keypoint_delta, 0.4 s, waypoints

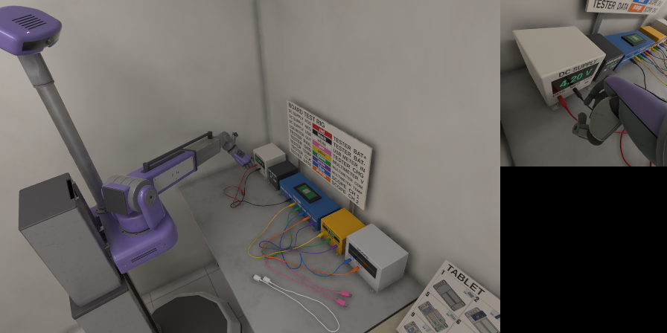R -136 1027 1487, 3 93 37, 83 18 -53, 4, tips 17 31 104, 18 64 105, 6 36 86, -8 31 78, -18 32 70. Base. Camera 1098, -7 57 82, 99 12 0

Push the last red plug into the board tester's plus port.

R513499481447501473463501500t500500499i500501500m500500500r500500500l500500500 B500500500
